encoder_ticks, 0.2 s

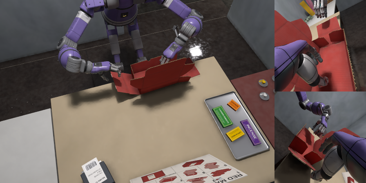R joints 81 46 -22 87 110 -84 -69, 550 -191 939, 23 40 -88, -6 91 40, 60, tips 15 9 124, 21 84 125, 4 84 125, -13 84 121. L joints 82 48 -33 109 84 -77 -16, 517 136 904, 2 -12 -99, -48 87 -12, 45, tips 15 -17 124, 21 -76 125, 4 -77 125, -13 -78 122. Torso joints 319. Base. Camera 1242 -225 1889, -50 12 -86, 27 96 -2
2966,2573,1797,3043,3298,1093,1259,60,15,9,124,21,84,125,4,84,125,-13,84,121,2981,2589,1668,3288,3009,1168,1867,45,15,-17,124,21,-76,125,4,-77,125,-13,-78,122,319,0,0,2048

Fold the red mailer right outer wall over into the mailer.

2967,2585,1805,3012,3307,1069,1232,60,15,9,124,21,84,125,4,85,125,-13,84,121,2939,2621,1699,3325,3014,1201,1966,39,15,-22,124,21,-72,125,4,-75,125,-13,-75,122,319,0,0,2048
